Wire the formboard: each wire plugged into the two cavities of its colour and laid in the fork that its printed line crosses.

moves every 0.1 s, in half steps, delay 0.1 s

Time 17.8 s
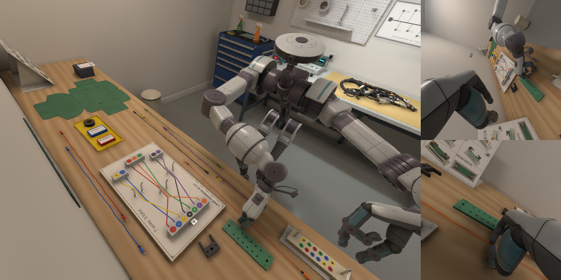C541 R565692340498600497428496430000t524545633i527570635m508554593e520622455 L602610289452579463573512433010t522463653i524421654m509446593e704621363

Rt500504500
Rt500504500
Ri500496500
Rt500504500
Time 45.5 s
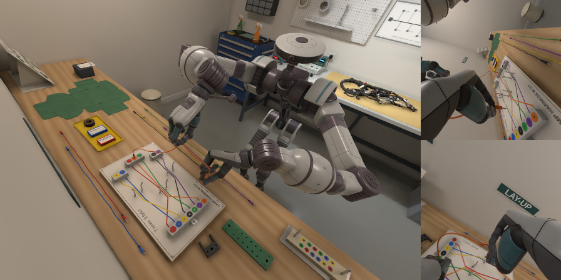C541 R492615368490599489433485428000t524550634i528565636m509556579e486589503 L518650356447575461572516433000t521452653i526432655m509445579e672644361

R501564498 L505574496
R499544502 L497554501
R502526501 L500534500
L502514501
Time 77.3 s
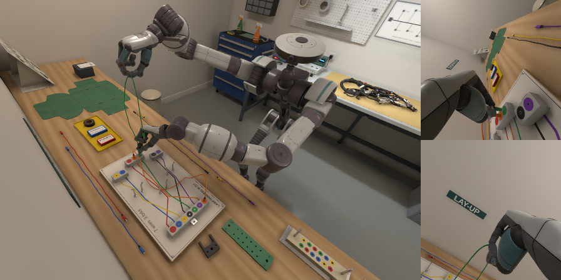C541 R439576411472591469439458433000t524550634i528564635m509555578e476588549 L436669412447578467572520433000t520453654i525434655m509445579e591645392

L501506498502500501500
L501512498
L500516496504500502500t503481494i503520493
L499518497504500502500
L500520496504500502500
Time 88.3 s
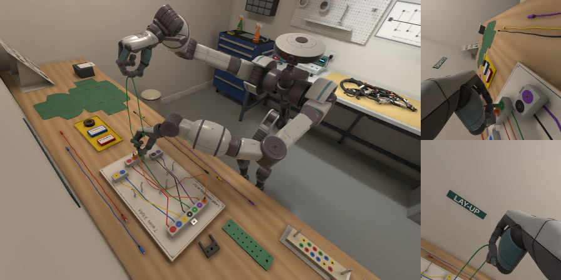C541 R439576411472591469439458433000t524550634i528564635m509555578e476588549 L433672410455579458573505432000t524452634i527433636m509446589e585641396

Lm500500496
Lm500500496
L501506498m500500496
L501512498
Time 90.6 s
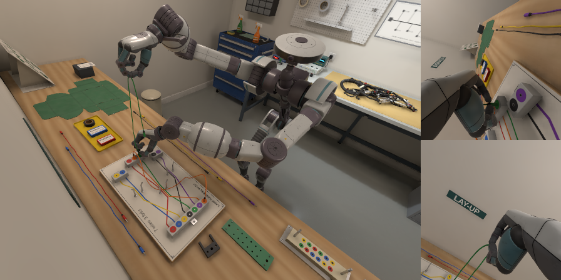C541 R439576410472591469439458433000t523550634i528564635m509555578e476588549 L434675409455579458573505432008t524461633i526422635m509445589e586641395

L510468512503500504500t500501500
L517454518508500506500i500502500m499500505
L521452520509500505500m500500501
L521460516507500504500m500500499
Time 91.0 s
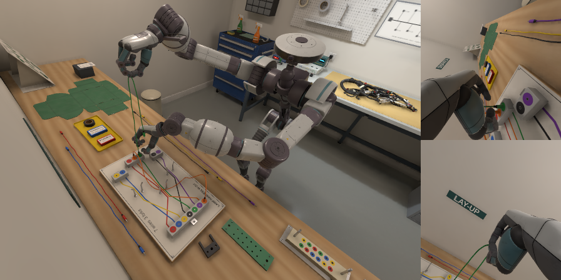C541 R439576411472591469439458433000t523550634i528564635m509555578e476588549 L436667412453579460573509432010t524464633i526420636m508446594e588640393

L511476513505500503500
hold
hold
hold
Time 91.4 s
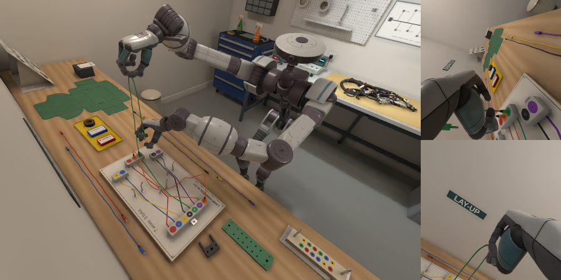C541 R439576411472591469439458433000t523550634i528564635m509555578e476588549 L438663414452579463573512433010t524463633i526420635m509446593e589640392

hold
hold
hold
hold
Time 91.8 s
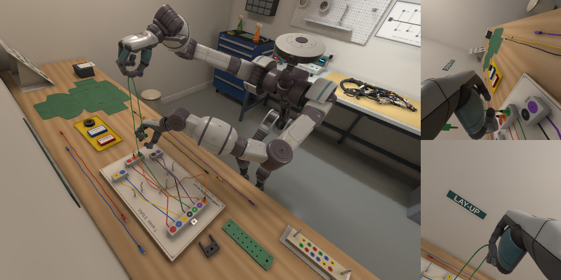C541 R439576411472591469439458433000t523550634i528564635m509555578e476588549 L438663414452579463573512433010t524463633i526420635m509446593e589640392

Lt500502503i499497504
Lt500512513i497485514
Lt501526520i496466519
Lt499538517i497462513
Lt498534507i499471503
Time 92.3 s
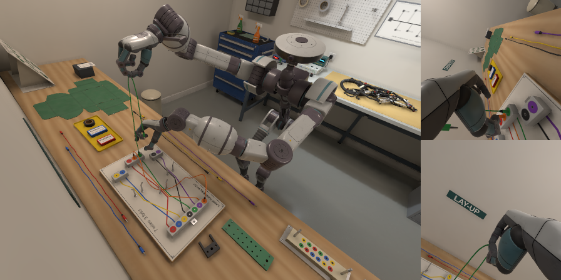C541 R439576411472591469439458433000t523550634i528564635m509555578e476588549 L438663414452579463573512433053t525489653i521387655m509446593e589640392

Lt497524498i500485498
Lt498512497i500492498
hold
hold
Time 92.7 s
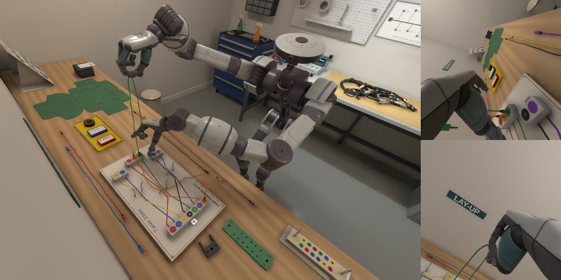C541 R439576411472591469439458433000t523550634i528564635m509555578e476588549 L438663414452579463573512433085t521514652i521370653m509446593e589640392

R504504493 L511488492t500495501i500501500
R508510484 L525474484t500491501i500504501
R517522468 L548450469499500502500t500489501i500507502e540476460
R524530454 L567432459t500489500i500509501
R529538445 L583416447499500502500t500490500i500510501
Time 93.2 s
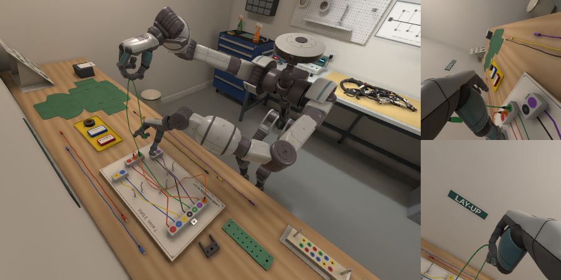C541 R441579406472591469439458433000t523550634i528564635m509555578e476589545 L444656410451579462573512433072t522503653i521376654m509446593e597636384

R531540442 L587414447497500501500t500489500i500510500
R526538448e503502461 L578420451t500489500i500510500
R520528458 L564434461t500489500i500511500
R513518475 L544452473t500489500i500511500
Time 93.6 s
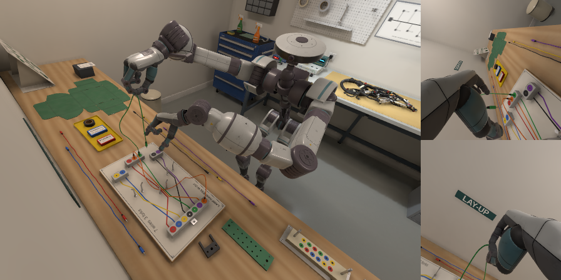C541 R447587395472591469439458433000t523550634i528564635m509555578e476590537 L461639399450577461573512432052t522490653i521390655m509446593e610631374

R508512486 L526470485500500500500t500489500i500511500
R504506493 L511488492t500491500i500511500
Lt499492500i500511500
L500500500t500492500i501511500
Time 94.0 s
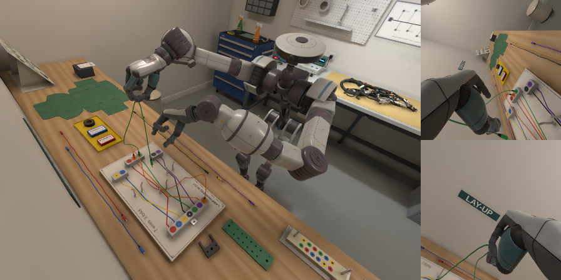C541 R449589392472591469439458433000t523550634i528564635m509555578e477590536 L466634397450577461573512432033t522478653i521404655m509446593e613629373

R499500502 Lt500491500i501511500
Lt500491500i501511500
Lt500492500i500505500
Lt500497500i501505500
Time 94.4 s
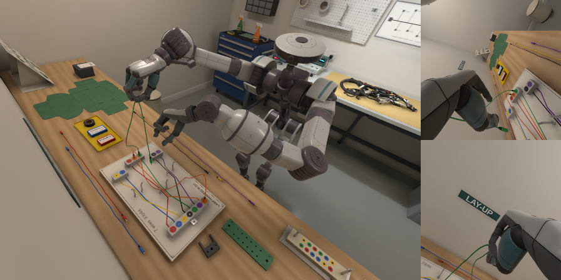C541 R449589392472591469439458433000t523550634i528564635m509555578e477591536 L466633397450577461573512432016t521468653i523417655m509446593e613629373

Lt500497500
Lt500493498i501510498m500500498
Lt500499500i500501500m500499500
Lt501494499i501505499m500500499
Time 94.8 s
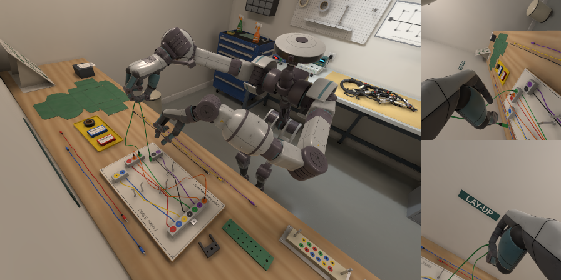C541 R449589392472591469439458433000t523550634i528564635m509555578e477591536 L466634396450577461573512432006t521462653i524424654m509446592e613629373

Lt501486496i502513496m500500497
Lt500502501i500497501m500500501
hold
Li498490503m500500502
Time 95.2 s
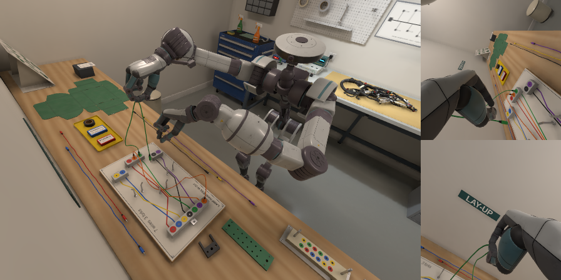C541 R449589392472591469439458433000t523550634i528564635m509555578e477591536 L466634397450577461573512432000t522457652i524427654m509446592e613629373

hold
Lt500501500
hold
hold
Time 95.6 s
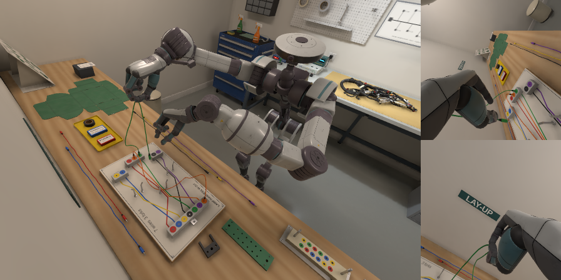C541 R449589392472591469439458433000t523550634i528564635m509555578e477591536 L466634397450577461573512432010t521463654i523421655m509446593e613629373

hold
hold
hold
hold
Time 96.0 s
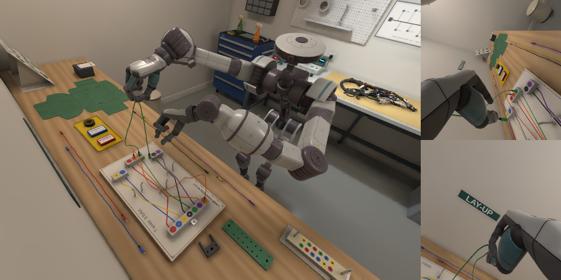C541 R449589392472591469439458433000t523550634i528564635m509555578e477591536 L466634397450577461573512432010t522463653i523421655m509446593e613629373

hold
hold
hold
hold
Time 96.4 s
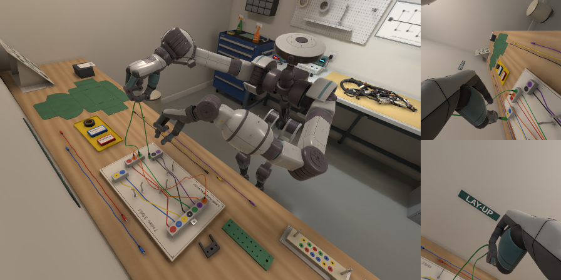C541 R449589392472591469439458433000t523550634i528564635m509555578e477591536 L466634397450577461573512432010t522463653i523421655m509446593e613629373

L496512495e500500500
L489526487e499508502
L477546472e492520507
L466560462e485524510
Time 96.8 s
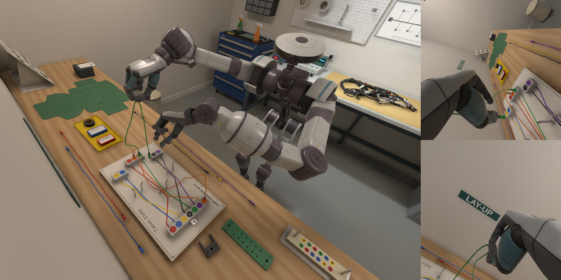C541 R449589392472591469439458433000t523550634i528564635m509555578e477590536 L464638394450577461573512432010t522463653i523421655m509446593e612631373

L464554461
L468534467
L478514477
L485504485
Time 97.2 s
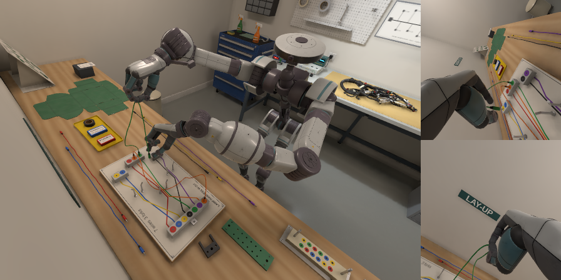C541 R449589392472591469439458433000t523550634i528564635m509555578e476591536 L457647387451578461573512432010t522463653i523421655m509446593e609634376

L491498491
L493498492t500497500i501503500
L495500493t500494500i501506500
Lt500495499i501505499
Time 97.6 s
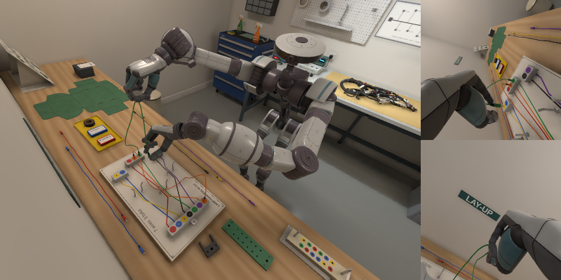C541 R449589392472591469439458433000t523550634i528564635m509555578e477591536 L456647385450578461573512432006t522461653i524423655m509446593e608634376

L498500499t500499500i500502500
Lt500498500i500503500
Lt500497500i500504500
Lt500495500i501506500
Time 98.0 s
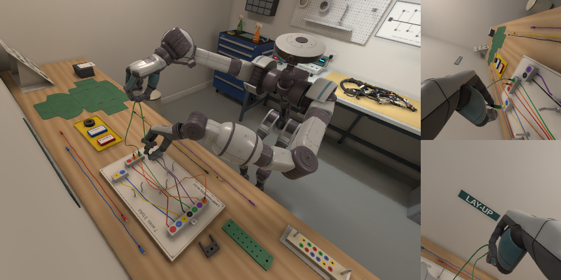C541 R449589392472591469439458433000t523550634i528564635m509555578e477591536 L455647385450577461573512432000t522457653i524428655m509446593e607634377

Lt500495500i501506500
Lt500496500i501505500
Lt500497499i501505499
Lt501491497i502510496m500500497
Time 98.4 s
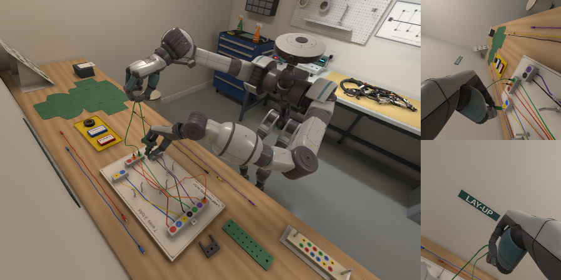C541 R449589392472591469439458433000t523550634i528564635m509555578e477591536 L455647385450577461573512432000t521455654i525432656m509446593e607634377

Lt501485496i502515495m500501496
Lt501484495i502515494m500500496
Li502515495m500500496
Lt502485495i503516494m500500496
